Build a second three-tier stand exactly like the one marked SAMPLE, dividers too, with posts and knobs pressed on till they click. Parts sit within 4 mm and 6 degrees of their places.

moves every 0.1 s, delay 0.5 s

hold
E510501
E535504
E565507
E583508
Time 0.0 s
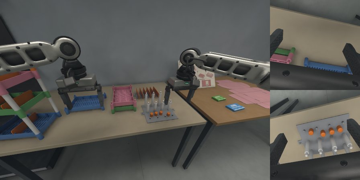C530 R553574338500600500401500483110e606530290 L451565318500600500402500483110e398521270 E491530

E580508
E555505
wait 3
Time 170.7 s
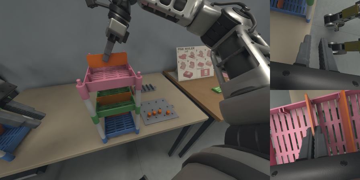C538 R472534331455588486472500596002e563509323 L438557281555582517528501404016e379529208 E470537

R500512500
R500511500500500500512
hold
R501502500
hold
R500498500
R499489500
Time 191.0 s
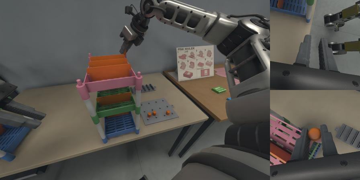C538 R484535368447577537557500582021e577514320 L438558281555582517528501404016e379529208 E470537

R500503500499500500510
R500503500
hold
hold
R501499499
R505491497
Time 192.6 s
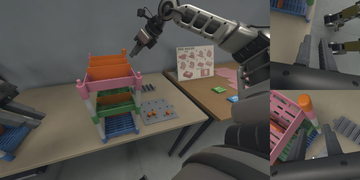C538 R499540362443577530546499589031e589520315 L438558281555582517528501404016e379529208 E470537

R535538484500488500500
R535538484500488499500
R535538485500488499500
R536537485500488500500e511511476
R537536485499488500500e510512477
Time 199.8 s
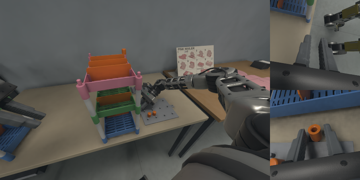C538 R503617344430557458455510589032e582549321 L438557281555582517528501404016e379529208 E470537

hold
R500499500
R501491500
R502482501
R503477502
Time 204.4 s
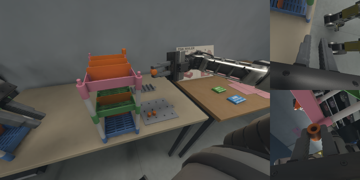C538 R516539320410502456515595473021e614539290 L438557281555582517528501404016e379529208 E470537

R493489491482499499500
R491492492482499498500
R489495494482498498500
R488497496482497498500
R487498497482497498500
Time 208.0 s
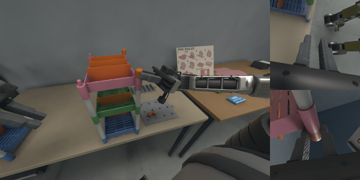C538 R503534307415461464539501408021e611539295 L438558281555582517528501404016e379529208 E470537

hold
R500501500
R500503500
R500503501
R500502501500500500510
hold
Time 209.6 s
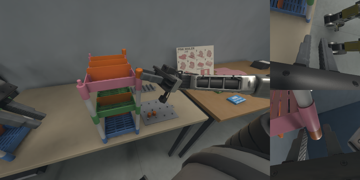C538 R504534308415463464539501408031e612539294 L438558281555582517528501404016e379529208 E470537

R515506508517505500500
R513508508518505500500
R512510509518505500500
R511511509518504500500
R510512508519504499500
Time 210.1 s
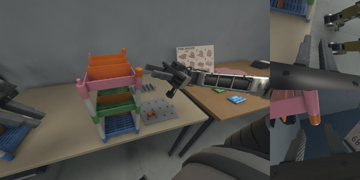C538 R513534312413467463534512407036e615539287 L438557281555582517528501404016e379529208 E470537

R509512508519503499500
R509512508518503500500
R507513508518502500500
R507514508519502500500
R507514508519501500500
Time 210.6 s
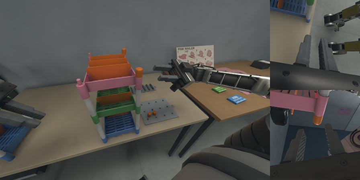C538 R519539316410480462526543414036e617539284 L438557281555582517528501404016e379529208 E470537

R506514508518501500500
R505514507518501500500e499504502 Le500500501
R505515507519500500500
R506515507519500500500
R505514507517500499500
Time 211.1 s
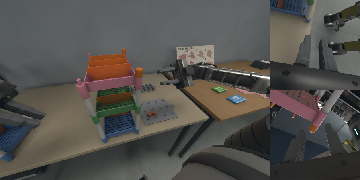C538 R524546321408493462522571434036e617539284 L438557281555582517528501404016e379529208 E470537

R503508504511499499500
hold
hold
R500500500
R500501501501500500500
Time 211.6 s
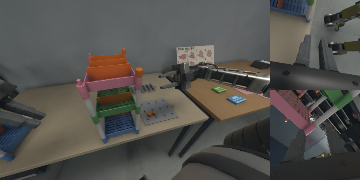C538 R527554325408507463522590462036e616540285 L438557281555582517528501404016e379529208 E470537

R501507503508500500500
R503513506515499500500
R504515507518498500500
R504515507518497500500
R504516506518496500500
R504516506519496499500
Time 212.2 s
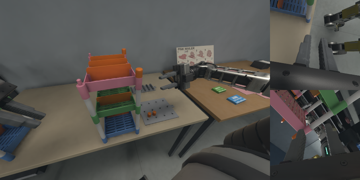C538 R528556326408510462523593471036e616540286 L438557281555582517528501404016e379529208 E470537

R503516506519496499500
R502516506518496500500
R502516505518495500500
R502516505518495499500
R501516504518494499500
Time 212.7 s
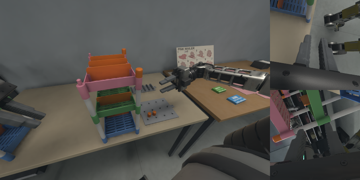C538 R530565330410523463523597504036e615540288 L438557281555582517528501404016e379529208 E470537

R501516504518494499500
R501516504517494499500
R500516503517493499500
R500516503517492499500
R499516503517492499500
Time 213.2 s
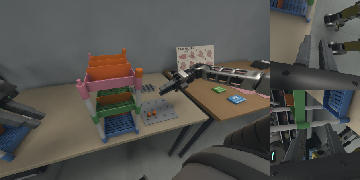C538 R531573333413536465521589540036e614539290 L438557281555582517528501404016e379529208 E470537

R499516502517492499500
R499516501516491499500
R498516501516491498500
R498515501516491498500
R498514501516490498500
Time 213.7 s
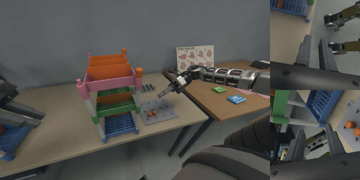C538 R531582334418548468514571569036e613539292 L438557281555582517528501404016e379529208 E470537

R498513501516490498500
R498512500515489498500
R498512500515489498500
R498511500514489498500
R497510500514488498500
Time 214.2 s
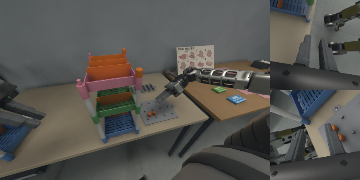C538 R530591335425559471502546589036e612539294 L438557281555582517528501404016e379529208 E470537

R498510500514488498500
R498510499514488498500
R498508499511490498500
R498506500508492498500
R499504500
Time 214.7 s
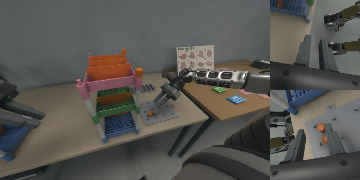C538 R529597335433569474483519597036e610539296 L438557281555582517528501404016e379529208 E470537

R499502500501499500500
R500500500
hold
R500501499
R496510498
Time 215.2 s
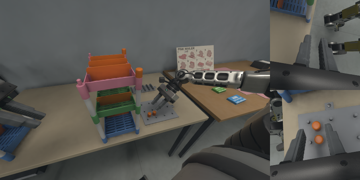C538 R528602335440577477465500594036e609539298 L438557281555582517528501404016e379529208 E470537

R491520496
R488527495
R487528495
R489524496
R492518498
R496510499
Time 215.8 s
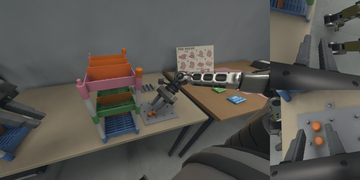C538 R526605334440577477465500594036e608539299 L438557281555582517528501404016e379529208 E470537

hold
hold
R500499500500500500464
hold
hold
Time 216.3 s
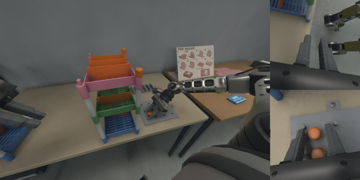C538 R521617332440577477465500594036e604541305 L438557281555582517528501404016e379529208 E470537

hold
R500498500
R500489500
R500478501500501500500
R498464504500504500500
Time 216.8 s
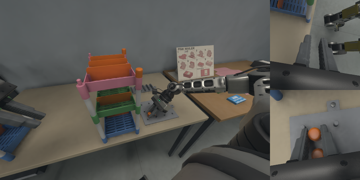C538 R521617332440577477465500594021e603541305 L438557281555582517528501404016e379529208 E470537

R497452508500506500500
R496447510500508500500
R496447510500509500500
R495447510500509500500
R493446511500509500500
R491447510500509500500
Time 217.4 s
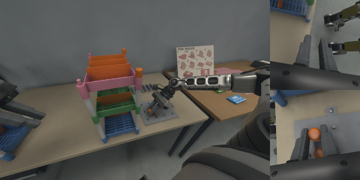C538 R520608333439577479467500595021e606539302 L438557281555582517528501404016e379529208 E470537

R489447509500509500500
R487447508500509500500
R485448508500509501500e488487513
R482449507500509501500e485482515
R479450506500509500500
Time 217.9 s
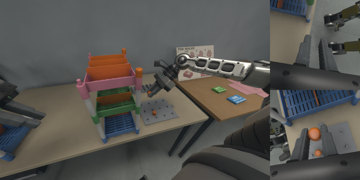C538 R518578339437577490483500599021e608537299 L438557281555582517528501404016e379529208 E470537

R475453506500509500500
R470456506500509500500
R463462507500510500500
R456470509500511500500
R451480510500511501500
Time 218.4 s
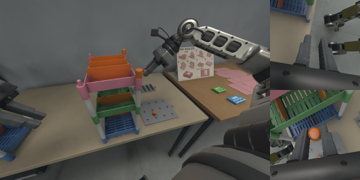C538 R510550343436577500501500600021e603531305 L438558281555582517528501404016e379529208 E470537

R448489511501511501500
R447496511501511500500e457478511
R447499511500510500500e456480508
R452501510500508501500
R458503509501507501500
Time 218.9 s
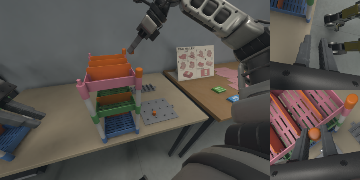C538 R492527346438577512519500598021e586517316 L438557281555582517528501404016e379529208 E470537

R469504508
R479504506500502500500
R491503503
R498501501
hold
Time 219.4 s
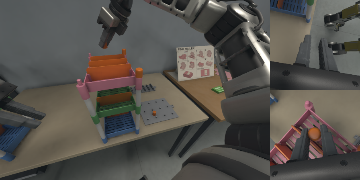C538 R464524352441577523537501593021e562507322 L438557281555582517528501404016e379529208 E470537

hold
R489502503
R480504506
R478508506
R484512505
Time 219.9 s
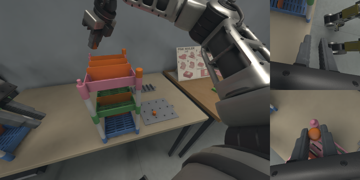C538 R454526354442577526541500591021e552505322 L438557281555582517528501404016e379529208 E470537

R492512503
R497512501
R499512500
R501512500
R501518500
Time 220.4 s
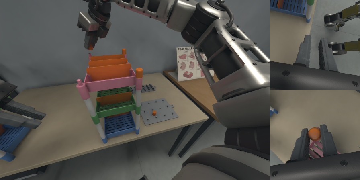C538 R447528356442577526541500591021e546506323 L438557281555582517528501404016e379529208 E470537

R500516500
R500515500500500499500
R500514500
R500509501
R500504501
